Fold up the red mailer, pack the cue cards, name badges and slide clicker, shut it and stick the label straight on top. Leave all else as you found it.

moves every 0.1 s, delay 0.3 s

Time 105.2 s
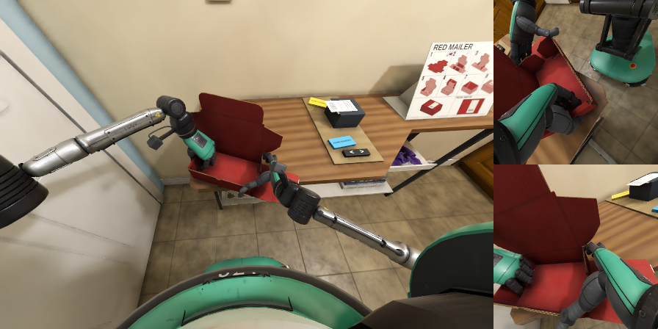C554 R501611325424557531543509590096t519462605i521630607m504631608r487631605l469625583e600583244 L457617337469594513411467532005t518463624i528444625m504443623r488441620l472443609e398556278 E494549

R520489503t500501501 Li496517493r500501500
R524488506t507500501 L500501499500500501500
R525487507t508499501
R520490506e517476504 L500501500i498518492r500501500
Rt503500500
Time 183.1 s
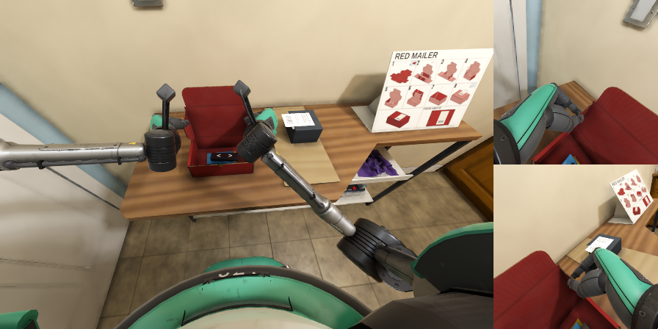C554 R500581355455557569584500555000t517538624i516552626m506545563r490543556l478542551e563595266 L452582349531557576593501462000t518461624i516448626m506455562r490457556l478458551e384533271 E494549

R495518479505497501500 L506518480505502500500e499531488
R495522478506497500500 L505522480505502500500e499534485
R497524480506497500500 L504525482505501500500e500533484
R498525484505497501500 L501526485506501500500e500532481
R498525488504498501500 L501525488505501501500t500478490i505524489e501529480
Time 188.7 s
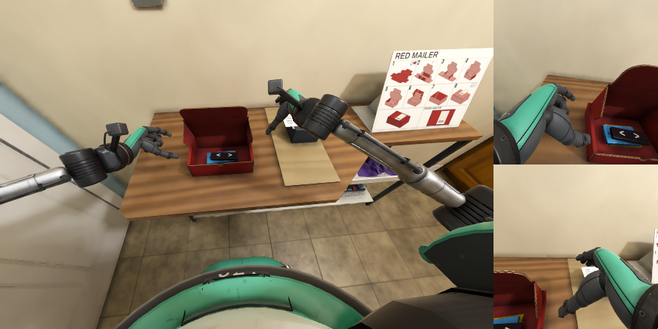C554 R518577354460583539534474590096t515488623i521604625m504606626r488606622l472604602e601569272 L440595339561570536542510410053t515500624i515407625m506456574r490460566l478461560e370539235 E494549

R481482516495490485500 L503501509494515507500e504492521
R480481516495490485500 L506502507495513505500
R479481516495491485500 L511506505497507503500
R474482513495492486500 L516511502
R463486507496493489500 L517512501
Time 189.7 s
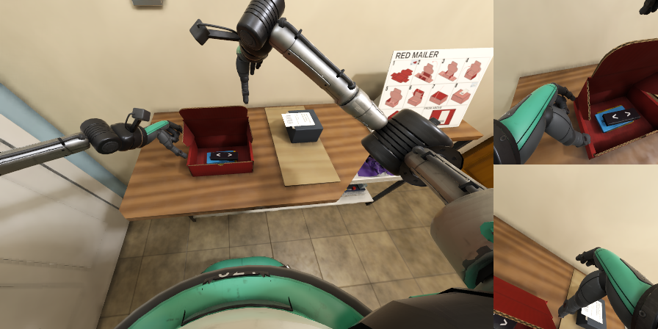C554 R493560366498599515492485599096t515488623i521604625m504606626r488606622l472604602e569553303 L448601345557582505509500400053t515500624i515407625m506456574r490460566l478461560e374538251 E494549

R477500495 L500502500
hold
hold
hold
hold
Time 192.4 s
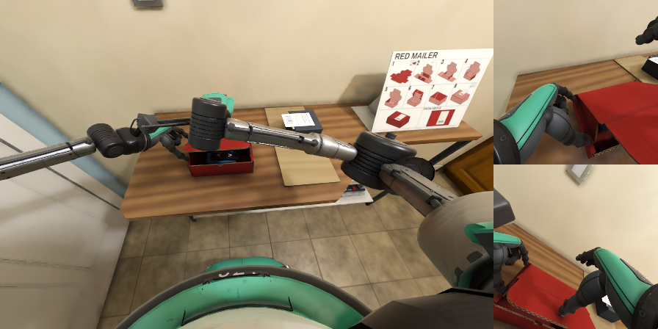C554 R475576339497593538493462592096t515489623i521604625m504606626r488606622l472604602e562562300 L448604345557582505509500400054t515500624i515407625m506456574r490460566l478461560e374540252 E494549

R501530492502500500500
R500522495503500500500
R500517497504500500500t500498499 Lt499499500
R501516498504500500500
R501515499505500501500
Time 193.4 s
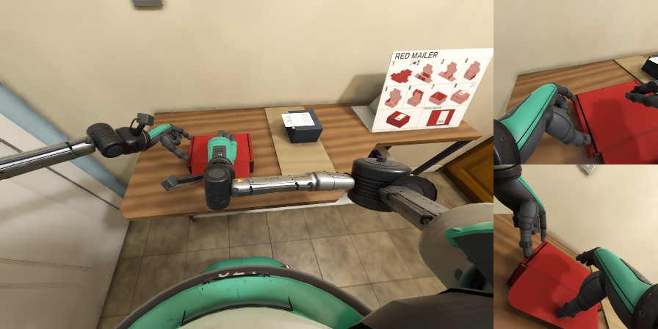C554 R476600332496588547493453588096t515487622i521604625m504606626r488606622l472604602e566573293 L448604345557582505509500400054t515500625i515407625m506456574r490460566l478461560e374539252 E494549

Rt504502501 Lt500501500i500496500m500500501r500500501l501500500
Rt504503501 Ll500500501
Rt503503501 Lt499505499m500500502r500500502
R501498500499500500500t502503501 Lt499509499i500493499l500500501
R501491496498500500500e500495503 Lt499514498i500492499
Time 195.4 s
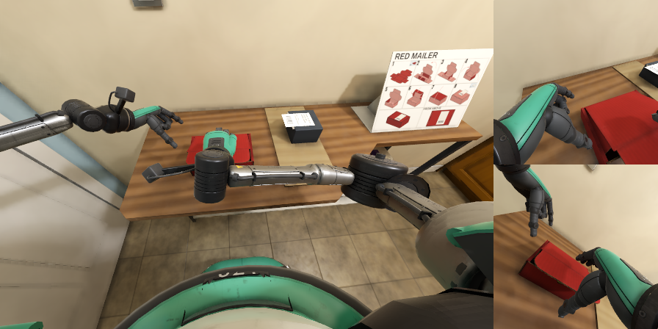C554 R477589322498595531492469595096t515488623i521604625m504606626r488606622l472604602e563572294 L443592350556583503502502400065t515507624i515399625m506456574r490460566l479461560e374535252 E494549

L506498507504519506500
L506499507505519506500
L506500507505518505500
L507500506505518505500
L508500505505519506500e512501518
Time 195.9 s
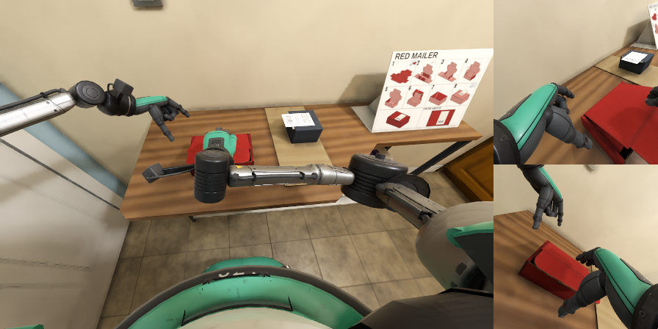C554 R477589322498595531492469595096t515488623i521604625m504606626r488606622l472604602e563572294 L444589355546589492466509406065t515507624i515399625m506456574r490460566l479461560e378537260 E494549

L508499506505519506500
L507499506505518506500
L507501505505518506500
L507501506505518506500
L507500506504518505500
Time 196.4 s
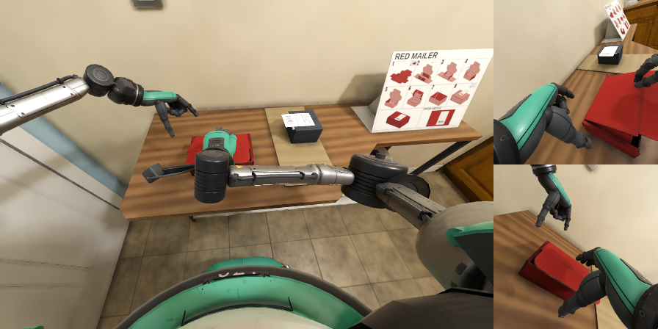C554 R477589322498595531492469595096t515488623i521604625m504606626r488606622l472604602e563572294 L448589359533593487436512424065t515507624i515399625m506456574r490460566l479461560e384539269 E494549

L508499505504518505500
L508500505505518506500
L508500505505518506500
L507500505505518506500
L507500505504519506500
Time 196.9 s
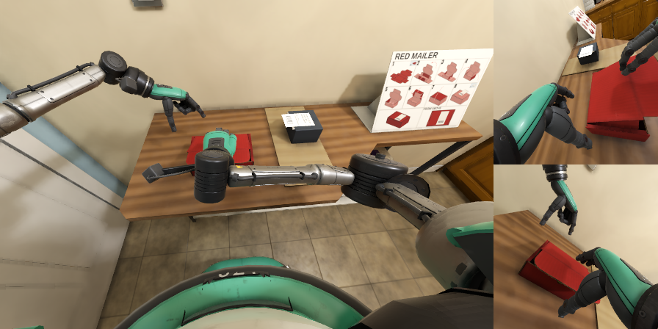C554 R477589322498595531492469595096t515488623i521604625m504606626r488606622l472604602e563572294 L451590361519597486414510450065t515507624i515399625m506456574r490460566l479461560e392541278 E494549

L507500505504519506500
L508500505505518506500e522493516
L513507505504514504500e521496513
L523518503502507502500
L530528502
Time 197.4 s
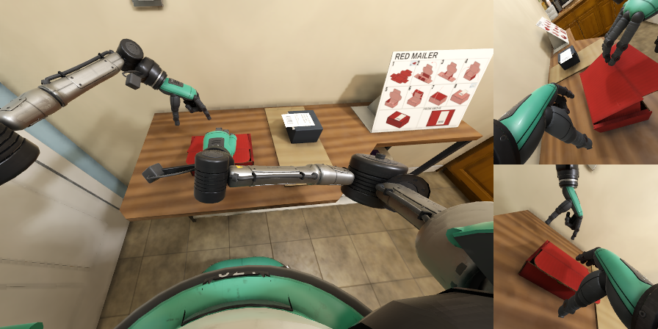C554 R477589322498595531492469595096t515488623i521604625m504606626r488606622l472604602e563572294 L454590364505599490402503482065t515507624i515399625m506456574r490460566l479461560e404540287 E494549

L533531502
L526530499
L514526494
L503519493
hold
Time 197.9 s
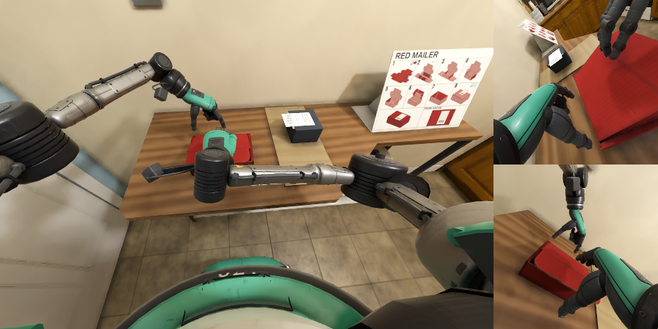C554 R477589322498595531492469595096t515488623i521604625m504606626r488606622l472604602e563572294 L467601366501600493400501492065t515507624i515399625m506456574r490460566l479461560e415542292 E494549

L499502499500500500500
Lt501500500
hold
R500504506497502500500e499497501
R500511517492505500500e497498501
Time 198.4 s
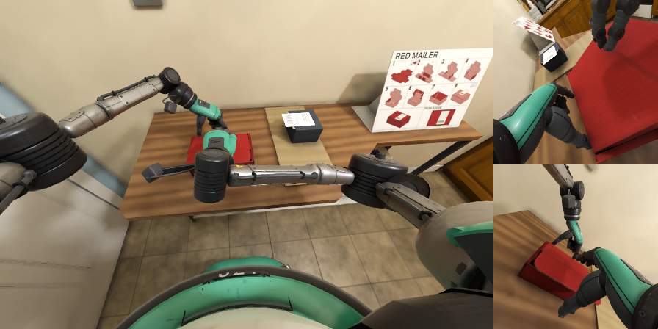C554 R477589322498595531492469595096t515488623i521604625m504606626r488606622l472604602e563572294 L469608364501600493400500492065t514507624i515399625m506456574r490460566l479461560e415546291 E494549

R500512526492507500500
R502510527497507500500
R503505525503506500500
R504504522505507500500
R505504521506507500500t502508503 Lt505500501i503500501
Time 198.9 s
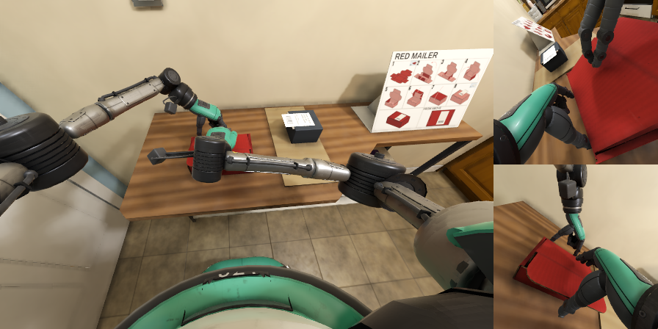C554 R477593330500597523499477597096t515487623i521604625m504606626r488606622l472604602e562571295 L469608364501600493400500492065t514507624i515399625m506456574r490460566l479461560e416547292 E494549

R505505521506507500500t502512505 Lt506500501i504500501
R505505521506507499500t502514505 Lt506500501i505500501
R504505520506508499500t502512504 Lt505500501i505500501
R502503517508506499500t502510503 Li505500501
R500500513513503498500t501508502e497496503 Lt500497501i502503501
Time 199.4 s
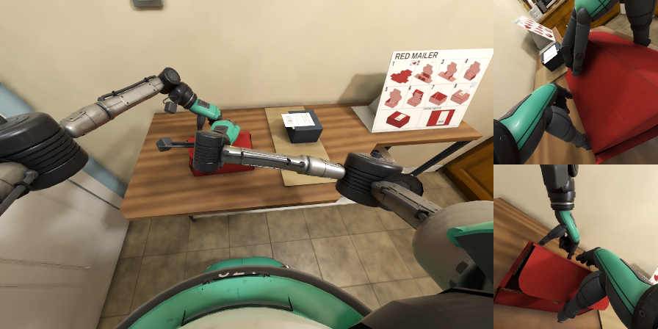C554 R479595340503595530510470595096t514483621i521604625m504606626r488606622l472604602e560571295 L469608364501600493400500491066t514508624i513399625m506456574r490460566l479461560e416546292 E494549

R499498511517501497500t501505502e498495504 Lt498492502i501508502m500500498r500499498l500500498
R498497510519500497500t500503501 Lt497500500i501500500m500501500r499500500l501500500
R498497508515500498500 Li501499500l500500501
R499499504t499501500 Lm500500501r500500501l500500501
R501500497499500500500t499501500 Li502499500
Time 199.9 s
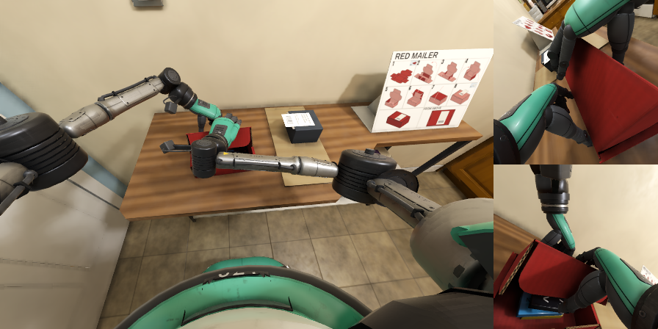C554 R479596348508587549515451586096t517492624i521604625m504606626r488606622l472604602e558570296 L469608364501600493400500491060t516503626i514401626m506456573r490460565l479461559e416546292 E494549

R502500488493500501500t499500500 Li502499500
R502499480489498502500t499499500
R500499475487495502500 Li502499500
R498495472488492501500t500499500e509500499
R496489471491492501500e507498501 Li502500500
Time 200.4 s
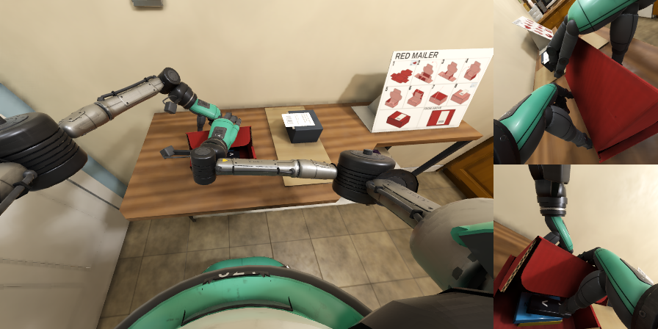C554 R479595347508585551514448584096t515490624i521604625m504606626r488606622l472604602e557570296 L469608364501600493400500491065t515507624i514399625m506456574r490460566l479461560e415546291 E494549

R496479472496492500500l499500500 Li500501500
R495470475501492500500t500498500
R494462485505492500500 Li499500500
R493457498508492500500e500483511 Li499500500
R495464505507493500500
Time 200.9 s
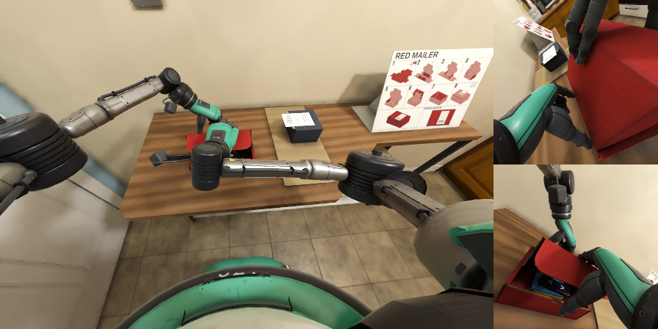C554 R478589332501592539503461592096t515489623i521605625m504606626r488606622l472604602e561570295 L469608364501600493400500492065t515507624i516399625m506456574r490460566l479461560e415547291 E494549

R498481504
hold
R500500500
hold
R501501504497499500500t500509502i500494501m500494500r500495500l501496502
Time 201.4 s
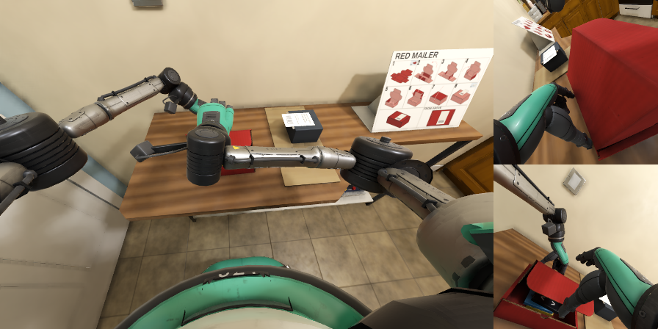C554 R475573331496588547493453588096t515488623i521605625m504606626r488606622l471604602e561564299 L469608364501600493400500492065t515507624i515399625m506456574r490460566l479461560e415546291 E494549

R504501512491498499500t500515502i500489501m500489500r500489500l501492504
R505503517487497499500i500490500m500489499r500488500l501492504
R502505517486498499500i500494499m500489500r500489500
R499508515487500499500i500493499m500488500r500488500l500494503
R498509512489500499500i500489500m500488500r500488500l500491503
R499512508491500499500t500501498i500489500m500488500r500488500l500489502
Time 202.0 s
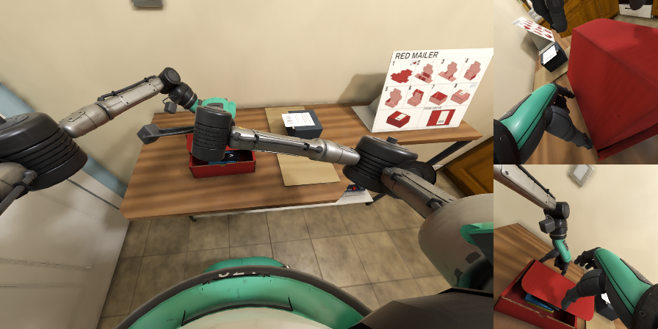C554 R476575336496594535490465593078t515501625i521592626m504595625r488595622l472597606e563564299 L469608364501600493400500492065t515507624i515399625m506456574r490460566l479461560e415546291 E494549

R500516504492500499500t500507499i500495500m500495500r500495500
R500519501494500499500t500509500i500495500m500495500r500496500l500495500e501503498
R500519500t500510500l500496500
R500518501t501506500i500494499m500496499
R500517503t501518498i500489498m500494499
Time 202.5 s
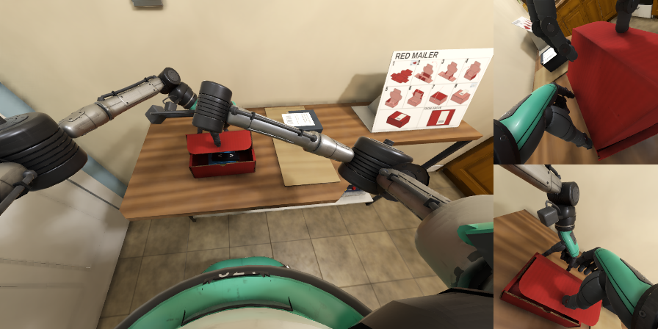C554 R476582340498599517489483598058t515507624i521581626m504580625r488580622l473584609e561565299 L469608364501600493400500492065t515507624i515399625m506456574r490460566l479461560e415546291 E494549

R500517504t501513499i500492499m500494499r500493500l500492500
R500518503t500507499m500495500r500491500l500490500
R501519501t500498500i500508501m500505501r500501500l500501500
R501518498i500509501m500506501l500506500
R501516497504500501500i500510501m500506501
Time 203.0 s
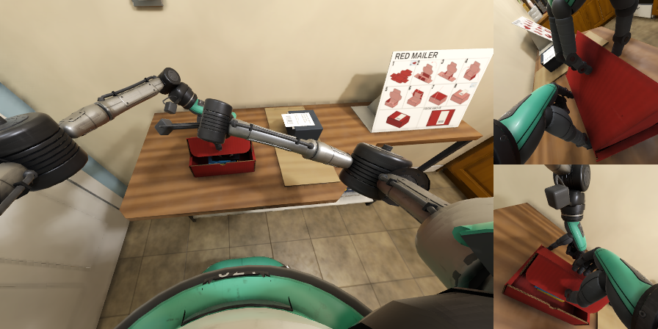C554 R476590341498599516489484598039t515517624i521571624m504573624r488575622l473576609e562568297 L469608364501600493400500491065t515507624i515399625m506456574r490460566l479461560e415547292 E494549

R501513494512500501500t500503500i500503500m500503500 Li501500500
R502510492515500501500i500499500r500499500l500499500e509505494
R501507490512500502500t500510500i500495500m500497500r500496500l500495500
R501505491503500501500i500495500
R501505493492500499500t500509499m500496499
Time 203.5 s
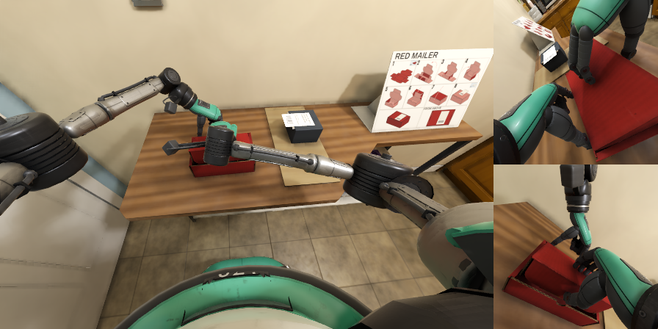C554 R476598339498596526489474596053t515512624i521580625m504580625r488578622l473580609e564571294 L469608364501600493400500492065t514507624i515399625m506456574r490460566l479461560e416547292 E494549

R500502495488500499500t500507499m500494499
R500501497492500499500m500494499
Rt500506499i500496499r500498499l500499500
Rt501507499i500495499
Rt500505500i500496500r500499500l500499500
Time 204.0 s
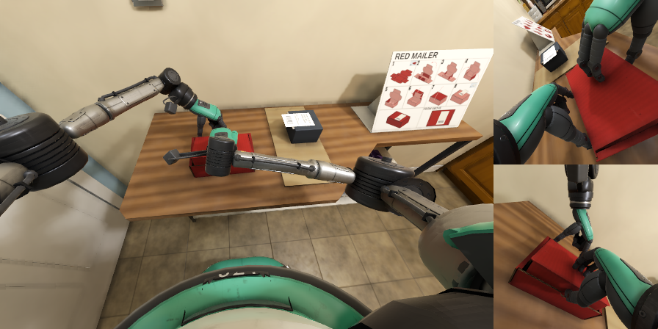C554 R476600336497597523489477597046t515518624i521578626m504580625r488574622l473575609e566573293 L469608364501600493400500492065t515507624i515399625m506456574r490460566l479461560e416547291 E494549

R500503498498500500500t500502500i500498500l500499500
R500506497495500500500t500501500m500496500
R500507497490500499500t500499500i500499500
R500507499486500498500t501500500i500499500m500496500l500499500
R500507501484500498500t500498500i500501500m500498500r500506500l500506500
R500505502484500499500t500497500i500502500
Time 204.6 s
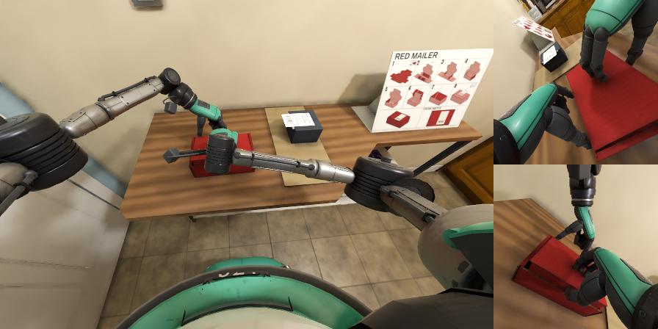C554 R477601335498598519489481598043t515520624i521576625m504579625r488573622l473574609e565573293 L469608364501600493400500492065t515507624i515399625m506456574r490460566l479461560e416547292 E494549

R500502502486500499500l500506500e493495505
R500501502488500498500
R500502501492500499500t500499500
hold
hold
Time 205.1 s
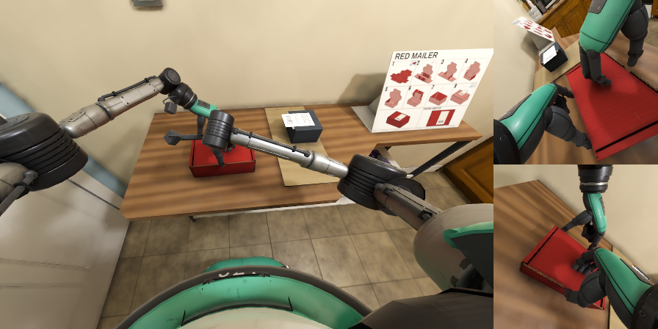C554 R477603335500600494489506599045t515517624i521577625m504578625r488578622l473580609e561572294 L469608364501600493400500492065t515507624i515399625m506456574r490460566l479461560e416547292 E494549

R500504499499500499500i501502500m501499500
Ri501502501
hold
hold
hold
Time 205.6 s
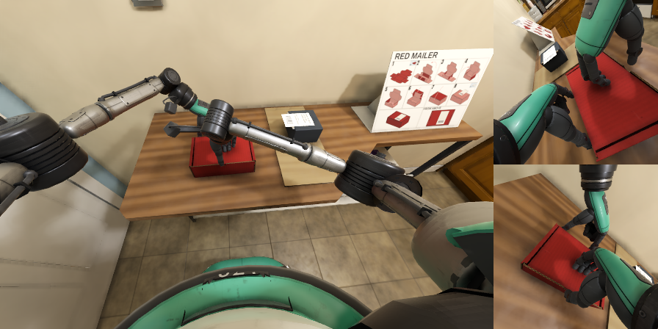C554 R476603335501599488489512599046t515516624i521577625m504578625r488578622l473580609e560571295 L469608364501600493400500492065t515507624i515399625m506456574r490460566l479461560e415547292 E494549

Rm499501500 Li499500500
Ri501503500 L500500501
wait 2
Li501500500
Ri500503501
R500502499t500497500i500506501m500503500r500503500l500503500 L500498501t500498500i500504500
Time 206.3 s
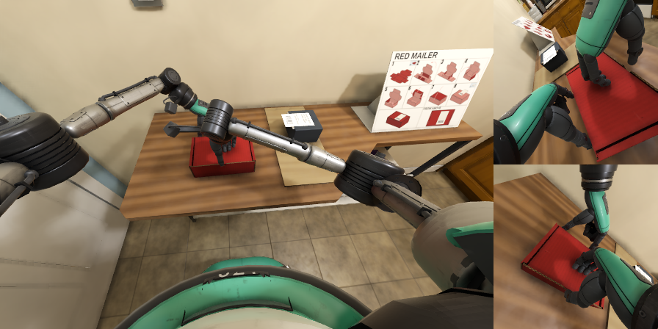C554 R477603335501599488489512599046t515516624i521577625m504578625r488578622l473580609e560571295 L469608364501600493400500492065t515507624i515399625m506456574r490460566l479461560e416547292 E494549

R500493499t500491500i500513500m500509500r500508500l500508500 L500490504500499500500t501493500i500509500
R503483501498500499500t500486500i501521499m500514500r500513500l501509499 L500478507500497500500t501489500i500513500
R519476506495496498500t500483500i500520498m500516500r500516500l500514496 L494464501502498500500t500490500i500512500e482482496
R538476509491493495500t500483500i500511500m500517500r500514500l499514494 L486455491505499501500t500490500i500513500e465478488
R548477510489491494500t500485499i500509500m500515500r500512500l499513494 L478457480505500501500t500489500i500512500e456481479
R548477510489490494500r500508500 L474465472504500500500t500490500i500505500e456486474
R547480511488490494500r500507500 L470481465t500491500i500505500e456492468
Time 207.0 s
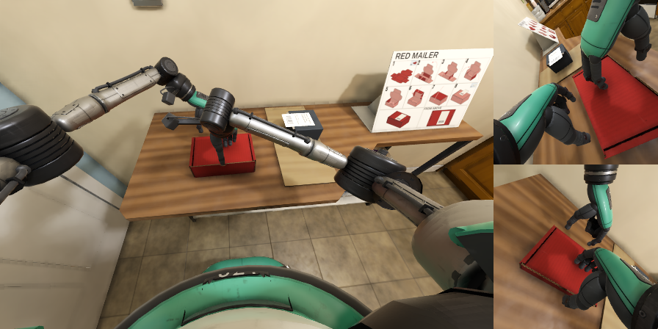C554 R478598335502599486489515598070t515506624i521594625m504589625r488589622l473589609e561569296 L469602366501600493401500489050t515498625i515411625m506456574r490460566l479461560e413542291 E494549

R543481512487490493500e522473507 L467493460t500499500i500505500
R534486511487489492500e516468510 L466501458t501489498i502517497m500500497r500500498l500500498
R526488511487489492500e506469510 L468501460t500498500i500501500m499500500r499500500l501500500
R519492509486489493500e498474510 L479501473t500492499i500504499m499500500r500500499l501500500
R516494509486489493500e493476510 Lt499502500i499491501m500500502r500500501l500500501
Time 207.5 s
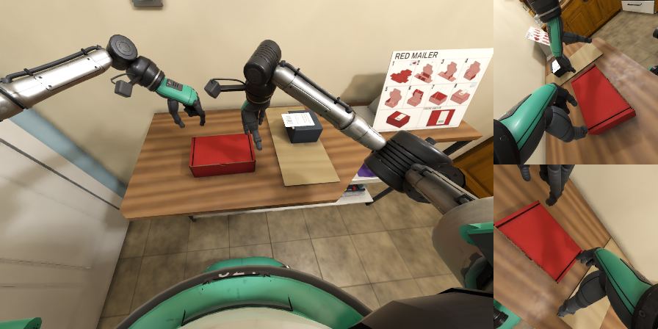C554 R504586340518592466474538589096t515488623i522606624m504606625r488606622l472604602e575559299 L454585351500600501401500489029t515484625i515425625m506456574r490460566l479461560e390536277 E494549

R515497509487489493500e491478509 Li499495501
R516498509487489493500e490479508 L501501501
R517501508487488493500e489481507
R519503508487488493500e489484506
R521506507487489492500e487486506
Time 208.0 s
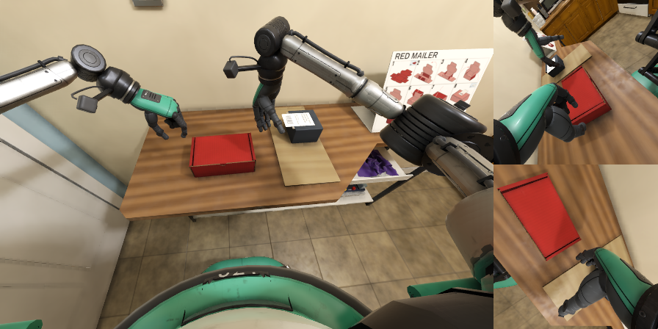C554 R516582345539578451464562570096t515488623i522606624m504606625r488607622l472604602e574545304 L445585340501600500401501489023t515480624i515427625m506456574r490460566l479461560e381535266 E494549

R523511507487489492500e487489505
R524513508487488493500e486489504
R523512507488489494500e486491504
R515507504492493496500e490494502
hold
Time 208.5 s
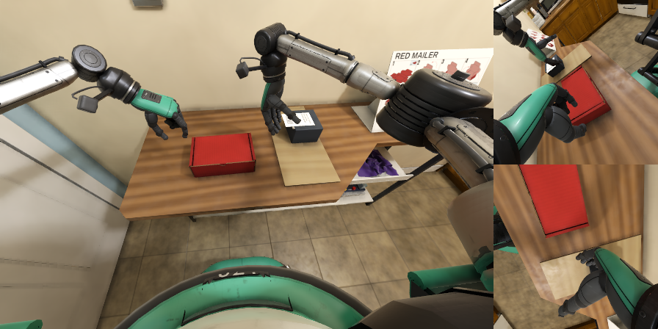C554 R527583348559558444462581544096t515488623i522606624m504606625r488607622l472604602e568537307 L445585340501600500401501489025t515481624i515425626m506456574r490460566l478461560e381535266 E494549

hold
hold
hold
Ri499500500m500499500
Ri498500500m500485500r500491501l500499501
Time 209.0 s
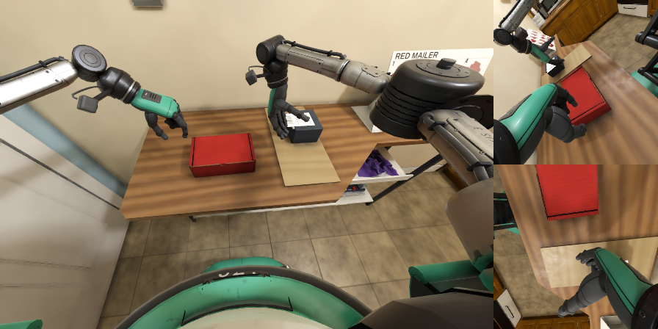C554 R534587350568547444463588530096t515488623i522606624m504606625r488607622l472604602e564534308 L445585340501600500401501489025t515481624i515425626m506456574r490460566l478461560e381535266 E494549

Ri496500500m501453485r500465497l501481507
Ri495500500m502445465r501439472l505449499
Rm502458453r502446448l507437473
Rm502482464r501471453l505458453
Ri499500500r501494472l502485462
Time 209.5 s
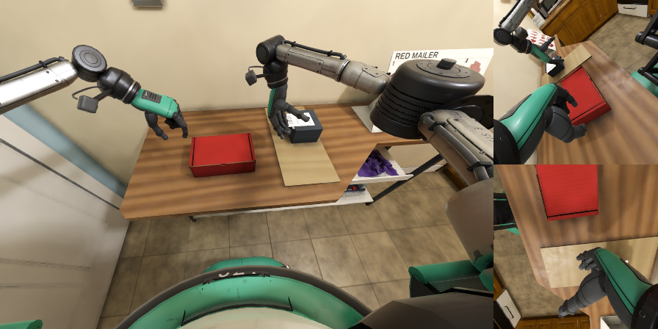C554 R534587350568547444463588530086t515488623i519606624m504573619r488583622l473593607e564534308 L445586340501600500401501489025t515481624i515425626m506456574r490460566l478461560e381535266 E494549

Rl500501482
Rr500501496l500501494
Rr500500498 B502500500
B507500500
Rl501500499 B515500500
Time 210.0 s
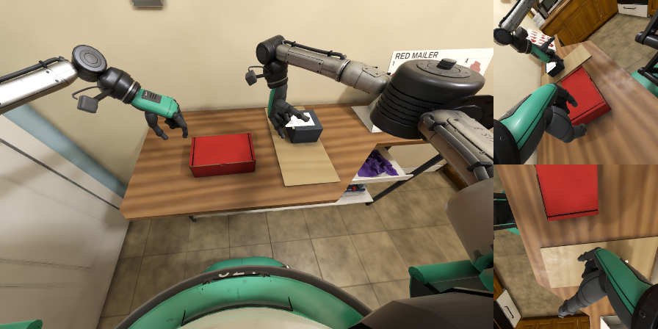C554 R534587350568547444463588530071t515488623i515606624m506544575r490540568l478539563e564534308 L445586340501600500401501489025t515481624i515425626m506456574r490460566l478461560e381535266 E494549

B522500500
B529500500
B533500500
B535500500
B534500500
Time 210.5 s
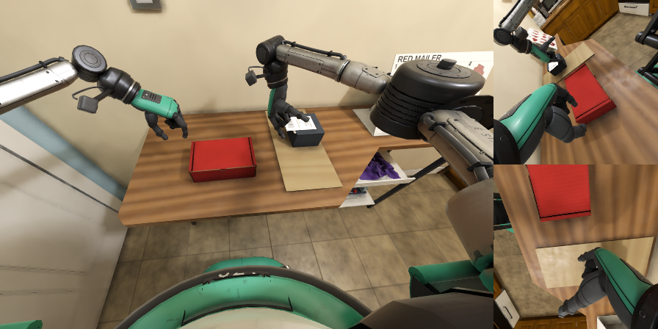C554 R534586351568548444463588530071t515488623i515606624m506543575r490540566l479539560e564535307 L445585340501600500401501489025t515481624i515425626m506456574r490460566l478461560e381536266 E494549

B531500500
B527500500
B522500500
B515500500
hold
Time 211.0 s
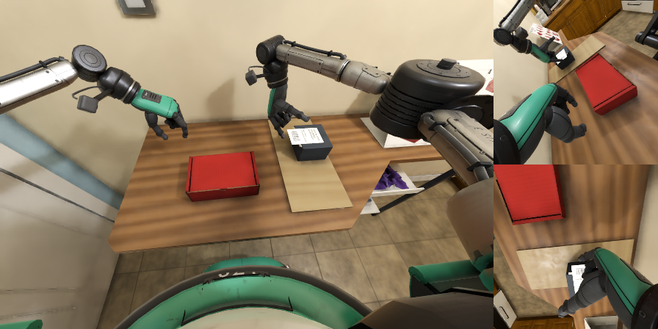C554 R534587350568547444463588530071t515488623i515606624m506543575r490540566l479539560e564534306 L445586340501600499401501489025t515481624i515425626m506456574r490460566l478461560e382535264 E494549

hold
hold
hold
hold
hold
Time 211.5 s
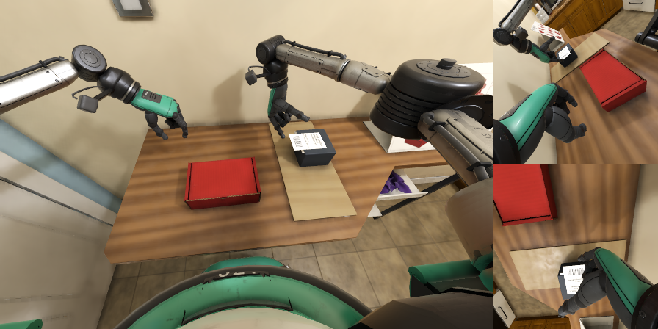C554 R534587350568547444463588530071t515488623i515606624m506543575r490540566l479539560e564534308 L445586340501600499401501489025t515481624i515425626m506456574r490460566l478461560e381535266 E494549

R499521503t500509501i500495501 L505500484
R499538504499501500500t500515501i500490502 L510498466
R499531502t500515501i500489501 L513498458
Rt500512500i500487500 L512498462
R500501500501500500500t500512500i500488500 L508499476500500500500
